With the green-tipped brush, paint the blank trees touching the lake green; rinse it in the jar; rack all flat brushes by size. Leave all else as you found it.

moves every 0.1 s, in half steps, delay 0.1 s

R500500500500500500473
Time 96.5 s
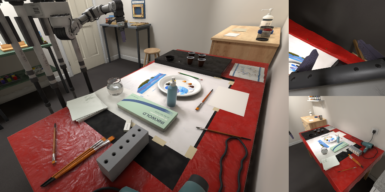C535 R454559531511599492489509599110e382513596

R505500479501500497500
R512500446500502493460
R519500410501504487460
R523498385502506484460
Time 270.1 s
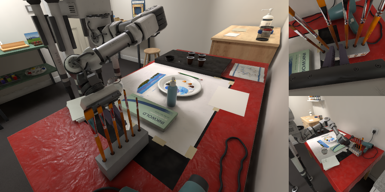C535 R477574322559562449435499424013e506513411

R438466555e490484494
R442462551500500500540e488482493
R452460541500500500540
R464466530500500500536
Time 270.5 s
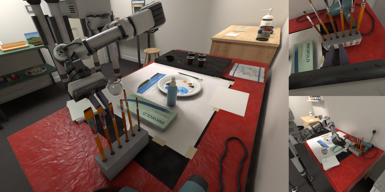C535 R465567332559562449435499424019e504509410

R480480517
hold
hold
hold
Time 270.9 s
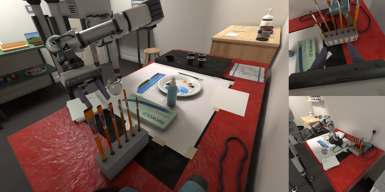C535 R460563337559562449435499424055e502507409

hold
hold
hold
hold
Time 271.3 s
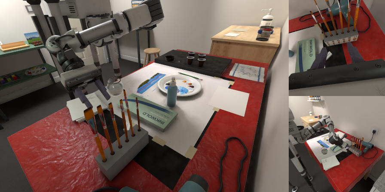C535 R460563337559562449435499424055e502507409

hold
hold
hold
hold
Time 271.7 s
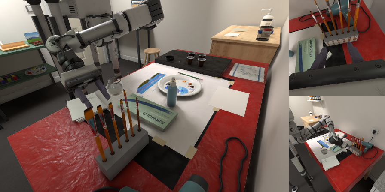C535 R460563337559562449435499424055e502507409

hold
hold
hold
hold
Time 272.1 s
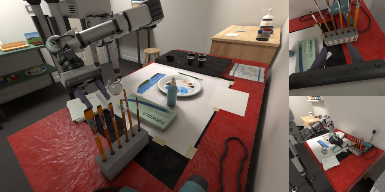C535 R460563337559562449435499424055e502507409

hold
hold
hold
hold
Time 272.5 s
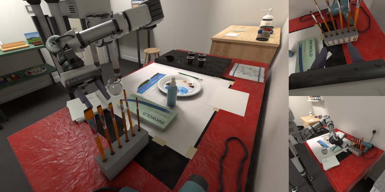C535 R460563337559562449435499424055e502507409

done
